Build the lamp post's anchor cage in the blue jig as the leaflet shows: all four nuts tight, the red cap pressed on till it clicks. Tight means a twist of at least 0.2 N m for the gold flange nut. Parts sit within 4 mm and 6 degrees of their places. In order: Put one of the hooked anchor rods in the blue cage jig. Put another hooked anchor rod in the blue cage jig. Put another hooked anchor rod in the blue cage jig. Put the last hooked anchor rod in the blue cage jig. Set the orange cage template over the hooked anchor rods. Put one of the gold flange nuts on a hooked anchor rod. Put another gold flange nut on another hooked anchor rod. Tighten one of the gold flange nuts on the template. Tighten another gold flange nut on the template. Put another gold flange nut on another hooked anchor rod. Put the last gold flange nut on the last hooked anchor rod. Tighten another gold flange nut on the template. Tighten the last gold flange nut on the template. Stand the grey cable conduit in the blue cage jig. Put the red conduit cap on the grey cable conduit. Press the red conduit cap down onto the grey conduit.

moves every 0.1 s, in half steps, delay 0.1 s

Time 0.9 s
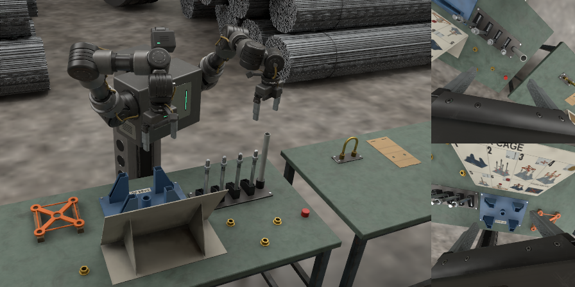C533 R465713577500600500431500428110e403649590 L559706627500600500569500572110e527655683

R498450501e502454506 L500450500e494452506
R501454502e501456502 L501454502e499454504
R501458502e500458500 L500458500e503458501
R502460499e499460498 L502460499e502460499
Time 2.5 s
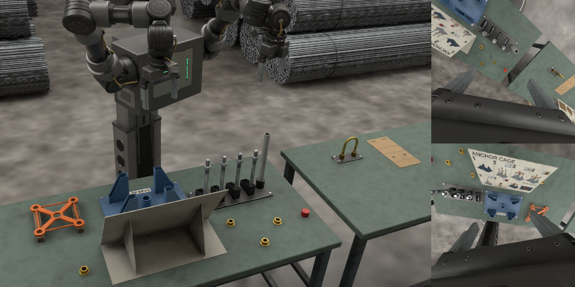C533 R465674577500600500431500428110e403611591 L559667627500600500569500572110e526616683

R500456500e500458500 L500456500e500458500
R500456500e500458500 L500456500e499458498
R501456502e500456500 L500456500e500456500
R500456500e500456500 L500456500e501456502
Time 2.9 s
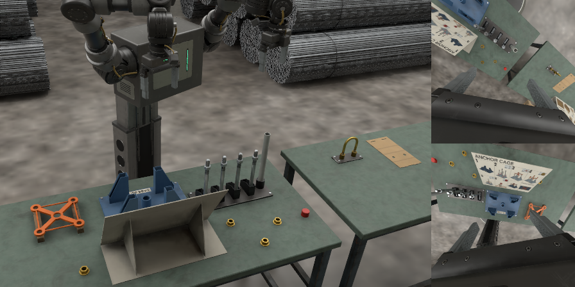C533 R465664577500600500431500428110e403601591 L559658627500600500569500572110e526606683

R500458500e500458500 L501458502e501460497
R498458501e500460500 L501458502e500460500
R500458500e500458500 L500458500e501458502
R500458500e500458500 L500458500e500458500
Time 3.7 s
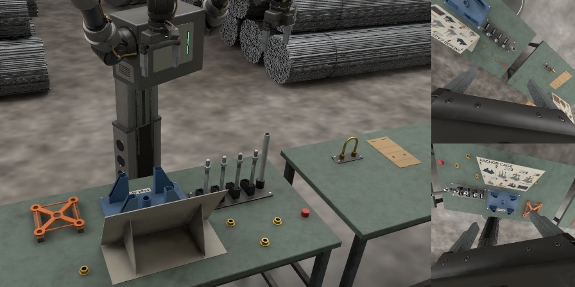C533 R465646577500600500431500428110e403582591 L559640627500600500569500572110e526588683

R500484500e499484496 L500484500e504482501
Re501494502
hold
hold
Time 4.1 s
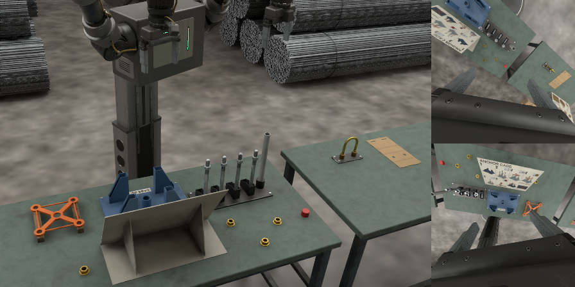C533 R465644577500600500431500428110e403579590 L559637627500600500569500572110e527585682

hold
hold
B499500496
B495500484
B489500467
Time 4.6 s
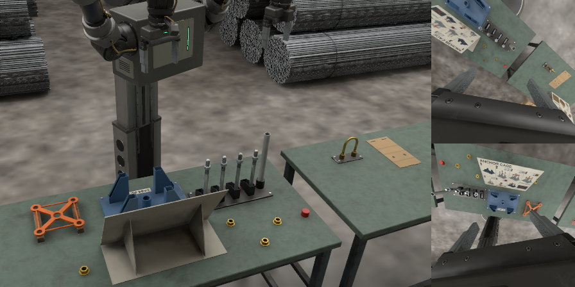C533 R464644577500600500431500428110e402579591 L559637627500600500569500572110e527585682

R490498501 L492496501 B484501451
B481501441
B480501437
L494496502 B481501440
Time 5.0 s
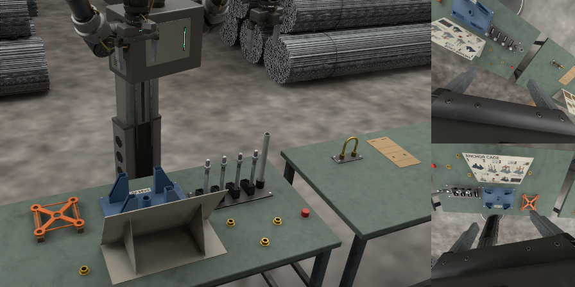C533 R443644579500600500422500438110e383579602 L543638616500600500578500562110e518585676

B483501448
B487501463
B493500481
R510500499 B499500491
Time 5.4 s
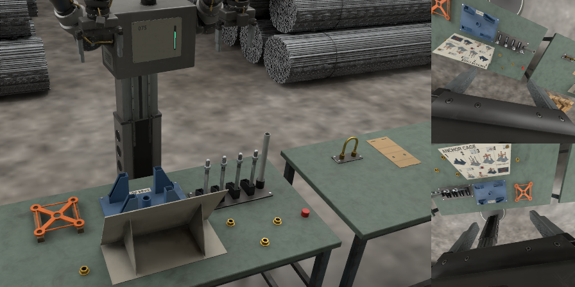C533 R416644587500600500413500451110e362579618 L521637608500600500587500549110e507585670

L508502499 B503500484
L505502496 B506500469
L496502495 B508500454
R489500498 L488500496 B509500442
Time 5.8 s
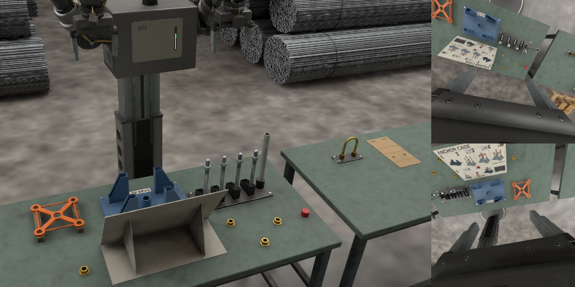C533 R412644588500600500410499456110e357579621 L517637602500600500590500544110e505585665

B511499433
R492500503 B512499429
B511499430
L504500501 B510499434
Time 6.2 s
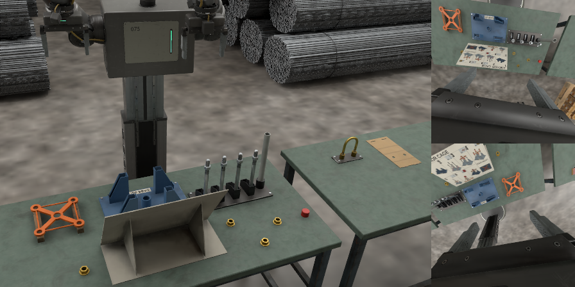C533 R387644590500600500403500474110e342579634 L493637584500600500597500526110e495585648

B510500441
B508500452
B506500464
R503498501 B503500479
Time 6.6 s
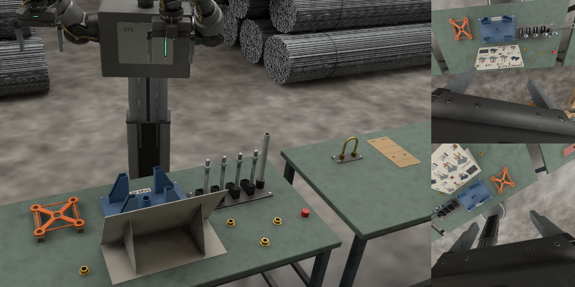C533 R367644597500600500400500492110e330579648 L471637572500600500600500509110e483585635

R506498500 L505498502
L510498503
hold
hold
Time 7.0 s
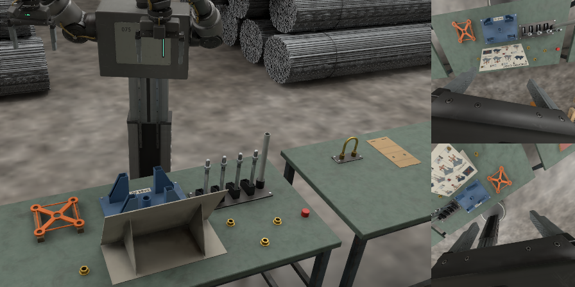C533 R363644599500600500400500495110e328579652 L465637570500600500600500505110e481585633

hold
hold
hold
hold
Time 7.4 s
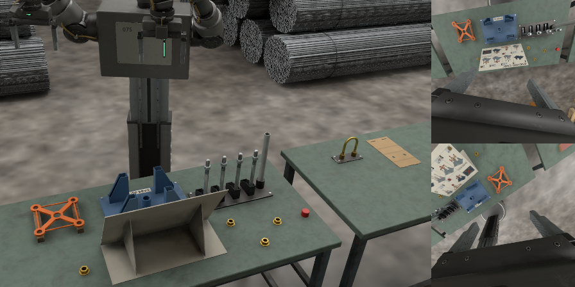C533 R363644599500600500400500495110e328579651 L466637570500600500600500505110e481585633

hold
hold
R498500501
R490500501499502498500
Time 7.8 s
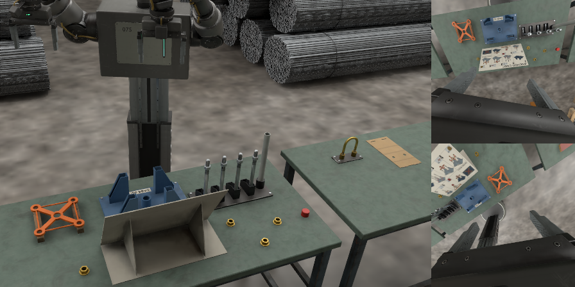C533 R363644599500600500400500495110e328579651 L466637570500600500600500505110e481585633

R480500505499504498500
R470498511499506496500e480502522
R462498513500506494500e473504531
R454500519499508492500e464508536
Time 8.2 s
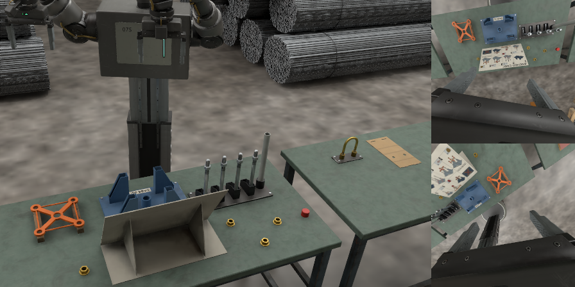C533 R359644600501600499400501498110e325579654 L466637570500600500600500505110e481585633

R446504521499510492500e458514543
R441508525499510490500e453520548
R437514531499512485500e447528553
R438522535500512483500e442534557
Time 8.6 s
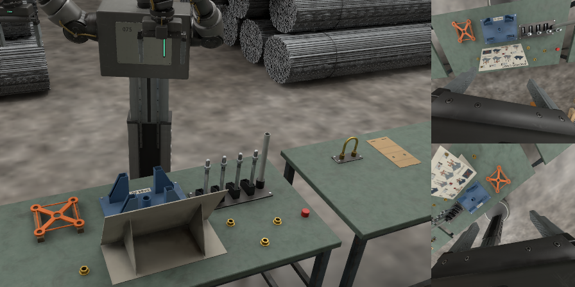C533 R348644604509600498400509505110e316582663 L466637570500600500600500505110e481585633

R439530538502510480500e440542557
R445538543501508478500e438554558
R453546542501506474500e437564556
R464558542502502470500e438574552
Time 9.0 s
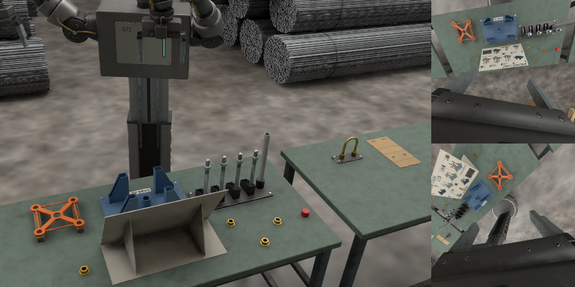C533 R335651612524597497404524512110e302592676 L466637570500600500600500505110e481585633

R476566540503500467500e439586545
R492572539503496467500e444596535
R510576535504490464500e449602522
R528576530504486463500e457606509
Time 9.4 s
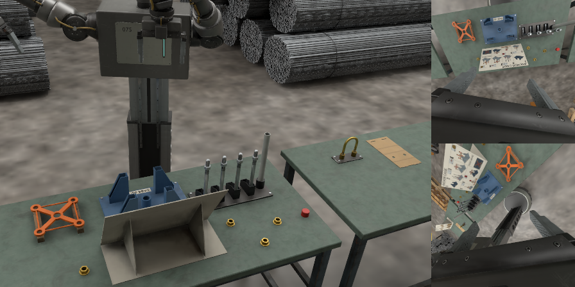C533 R329665621547588499412547513110e289611686 L466637570500600500600500505110e481585633

R542576523504482463500e463608496
R552570516503480465500e471608483
R557568505502480470500e480604467
R559566492500484477500e490598455
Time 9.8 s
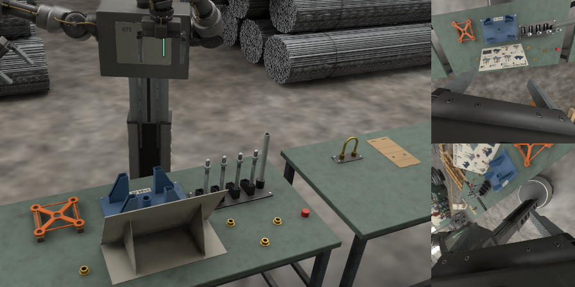C533 R337681626569572508428569504110e280635685 L466637570500600500600500505110e481585633

R560566479502486482500e498590439
R561564463501490491500e504578428
R563568456501492497500e512566421
R566562451501492502500e521552414
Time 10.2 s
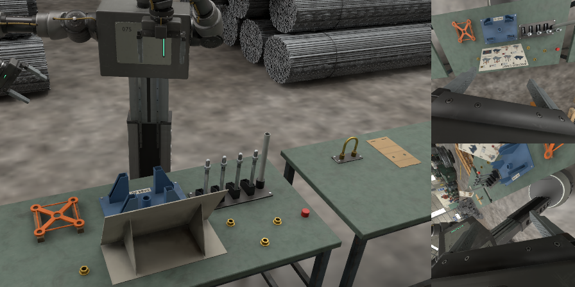C533 R350696622577561517438578498110e280655672 L466637570500600500600500505110e481585633

R565558449501490508500e529534407
R566554451498488513500e536522403
R562548455495488517500e538506404
R557546458495488521500e543492413
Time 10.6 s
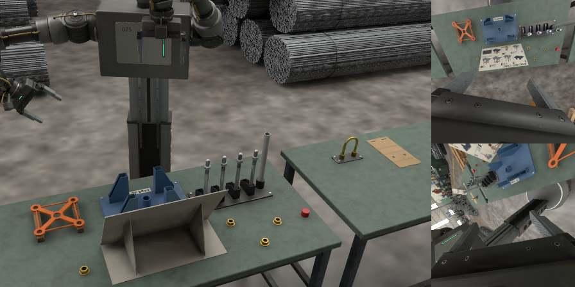C533 R365709611573565523435576493110e286664652 L466637570500600500600500505110e481585633

R547540460492488524500e545480412
R539536461488488527500e547470418
R529530462489490529500e548456426
R518524460488490532500e552450431
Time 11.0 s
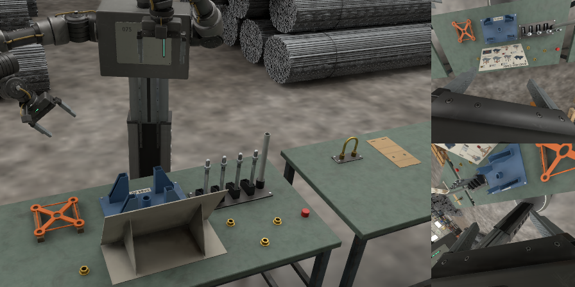C533 R375718602558578526424563482110e296660632 L466637570500600500600500505110e481585633

R505520460486490533500e549446440
R497514461483492531500e551444452
R490508459483494531500e543444459
R483502459483496529500e544444468
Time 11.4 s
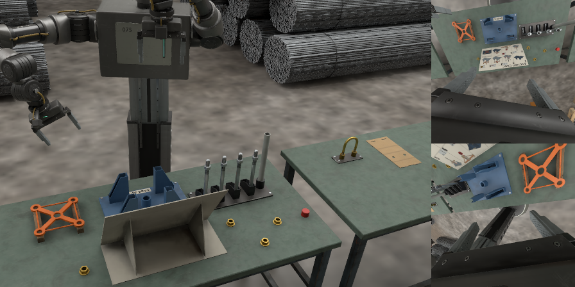C533 R377723593536591520413541471110e307648619 L466637570500600500600500505110e481585633

R480498461484496527500e542446475
R478494461485496524500e538448480
R477490464485496524500e534452484
R477490470486498522500e530460487
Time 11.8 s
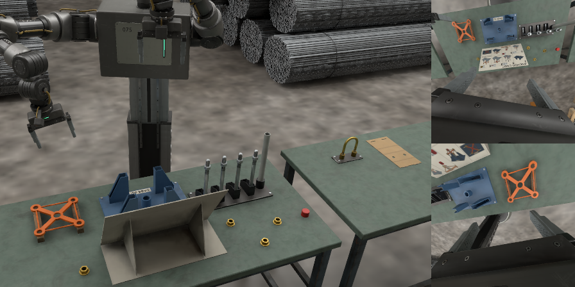C533 R373723584516598510408519465110e316637614 L466637570500600500600500505110e481585633

R481490475489498517500e525468491
R484490478492500513500e518472496
R486492486493500511500e516480497
R491494493
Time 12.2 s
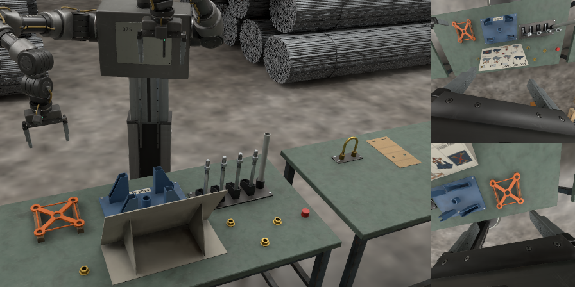C533 R369721578503600502407504462110e321629612 L466637570500600500600500505110e481585632

R497496497499500503500
hold
hold
R500516500500500500460 L508514506500514500460e535490498
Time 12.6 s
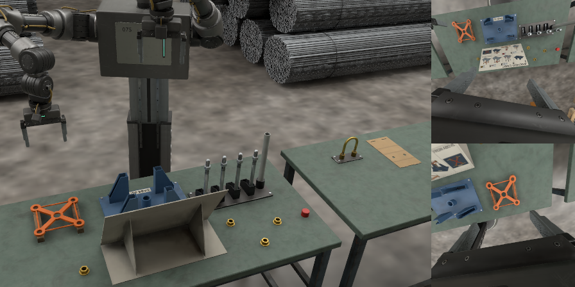C533 R367720577500600500407500462110e323628611 L466637570500600500600500505110e481585633

R500534500500500500460 L515530514500532500460e576480499
R503562501500500500460 L528550524500558500460e613478500
R504586501500500500460 L537566532500580500460e625488500
R502606499498500501472 L541578538501596502462e621498500
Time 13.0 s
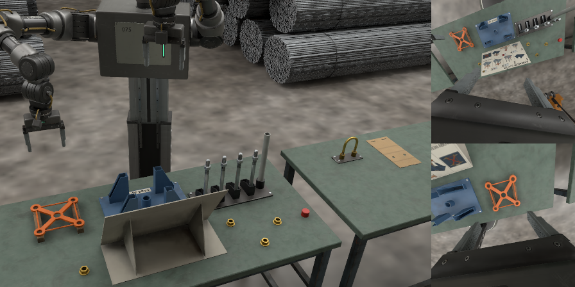C533 R367727577500600500407500462092e323632610 L469644573501600500598499481088e495582633

R499616498 L540586541501602502500e605506503
R498620501 L539588544501602502500e588512503
R498620501e511594490 L541588543500602500500e575514501
R498620501e511598494 L543588542500604500500
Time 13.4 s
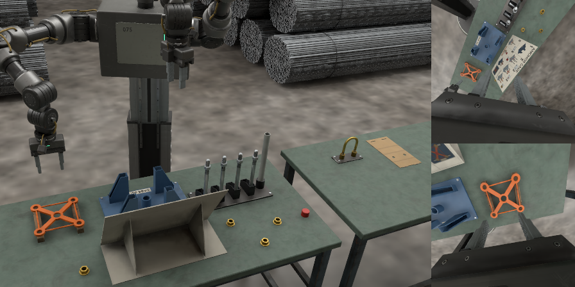C533 R368752577500600500407500462064e326648605 L478662582500600500559500419050e518583633

R500618500e518590496 L543588544500604500500e566532487
R502614499e524580496 L543590544500604500500e564542482
R502604499e525572500 L544590542502604499500e561546481
R502576499 L544588542502604499500e560556477
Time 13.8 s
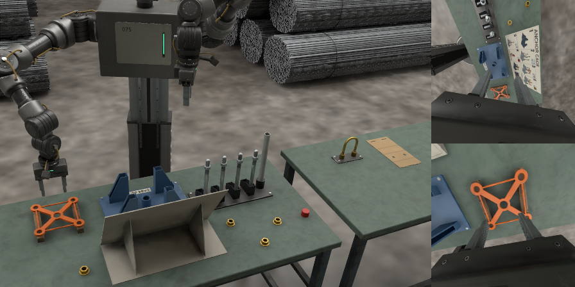C533 R367778577500600500407500463064e330668604 L487681591500600499484499401050e533589631

R500550500 L543588542500606500500e558560477
R500524500 L541590543500604500500e557568476
L540590541500604500500e548568479
L538592535500604500500e544580476
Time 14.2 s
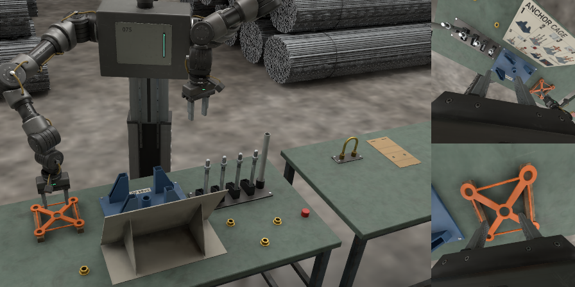C533 R367790577500600500407500462064e334676604 L496701600500600500419500441050e545602626

L532592531500604500500e540584475
L526594527500604500500e529582475
L523596522500604500500e526592476
L517600517500604500500e522596477
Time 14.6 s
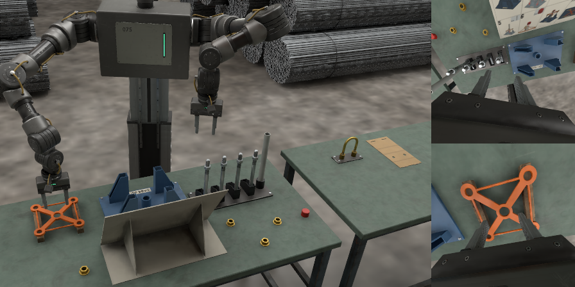C533 R367790577500600499407499462064e333676604 L503721607500600500401500516050e553620621

L511600513498604501500e512598481
L508596510498598501500e510598486
L506588504500586500500
L503576501500552500500
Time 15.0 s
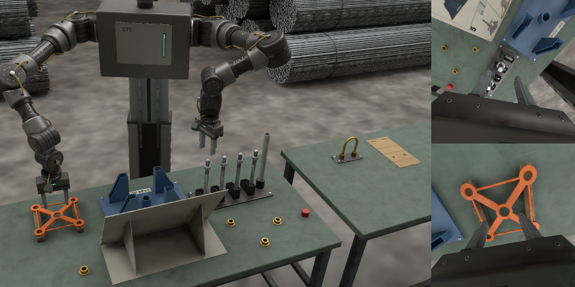C533 R367790577500600499407499462064e333676604 L506743610500600500440500580050e557641616

L501566502
L498552501
L500540500498500501460
L500522500498500501460
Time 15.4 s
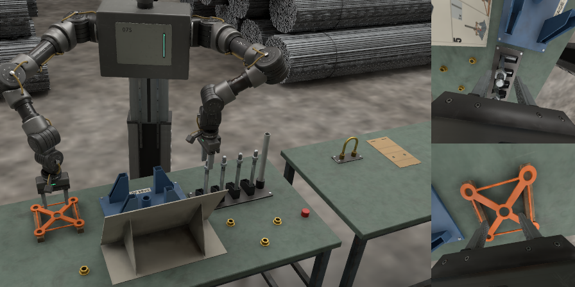C533 R367790577500600500407500462064e333676604 L506758610500600501460500592050e556653615

L501506502500500500460
L501500502500500500469
hold
hold
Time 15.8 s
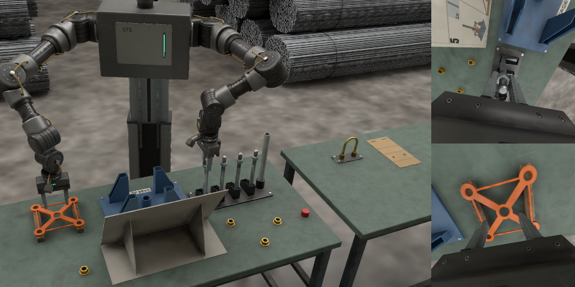C533 R367790577500600500407500462064e333676604 L506761610500600500460500592024e556656615

hold
hold
L500484500
L500464500
L498442501
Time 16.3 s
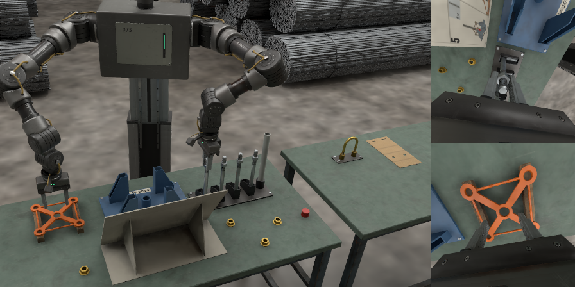C533 R367790577500600500407500462064e333676604 L507759610500600500460500592024e556655615

L496424499500496500500e499442504
L483414493500478500500e492432501
L463412485500456500500e474430492
L435418472498440501500e446436479
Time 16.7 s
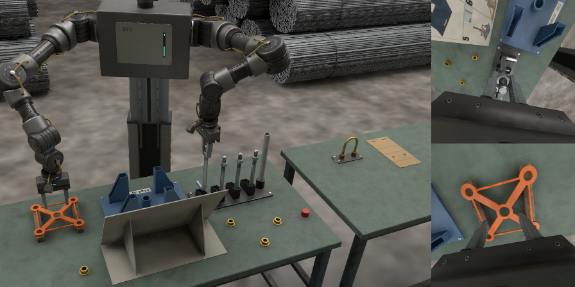C533 R367790577500600500407499462064e333676604 L504743609500600501450500586024e556644615

L412426461497434499500e423446468
L395438454500430500500e404454464
L388450453500428500500e399466466
L385466451498428501500e393484468
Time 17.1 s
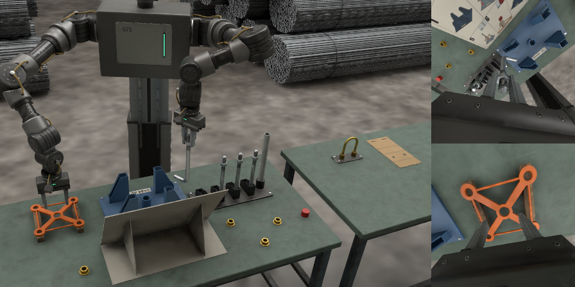C533 R367790577500600500407500462064e333676604 L485728601500600501414500551024e541632609

L385480451498430501500e392500470
L383494450498430501500e389512474
L383504452498432501500e385522479
L388506453498436501500e387524487
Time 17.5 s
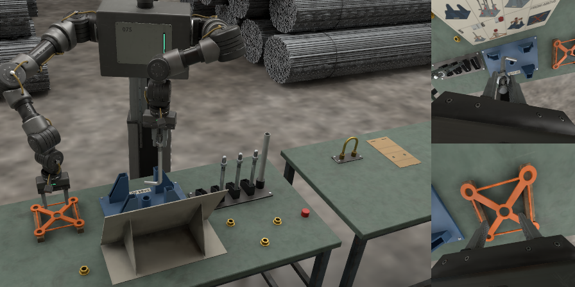C533 R367790577500600500407499462064e333676604 L460726590501600500400501500024e517631602

L398504458498442501500e402524494
L425504469498458501500e425522499
L453502481499472503500e454512501
L481498490
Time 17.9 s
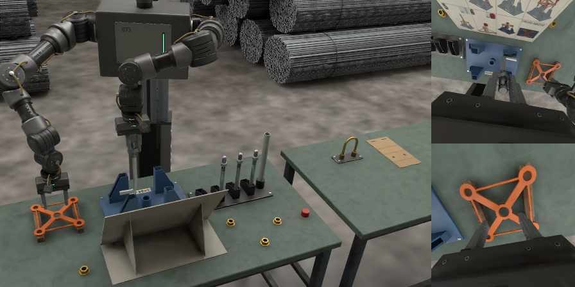C533 R367790577500600500407500462064e333676604 L440727582501600500407501464024e495636601

L499496498498496501500
hold
hold
L501510497
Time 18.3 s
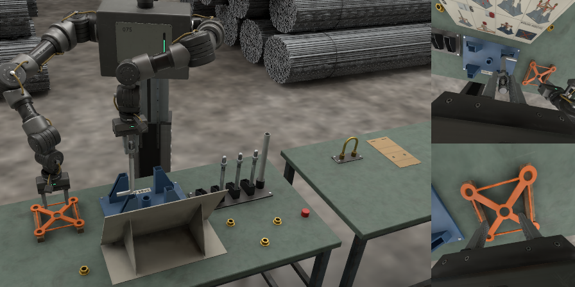C533 R367790577500600500407499462064e333676604 L439727581500600500408500460024e492637601

L501522496503502501500
L501532497
L502538499
L503546501
